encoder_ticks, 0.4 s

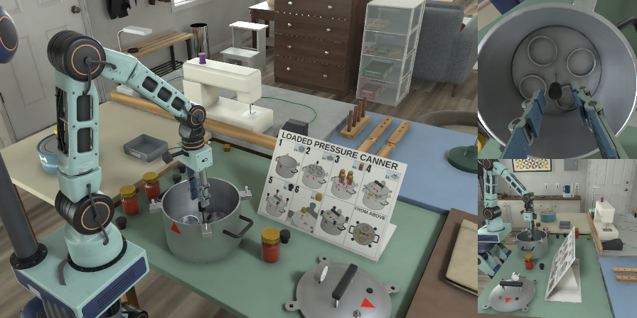R joints 11 6 -1 130 0 44 2, 360 -72 919, 0 -1 -100, 25 97 -1, 42. Torso joints 298. Base. Camera -410 -775 1692, 69 49 -53, 56 -83 -4
2170,2113,2033,3532,2044,2546,2075,42,298,0,0,2048

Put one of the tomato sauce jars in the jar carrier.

2094,2060,2095,3507,2050,2655,2192,84,298,0,0,2048
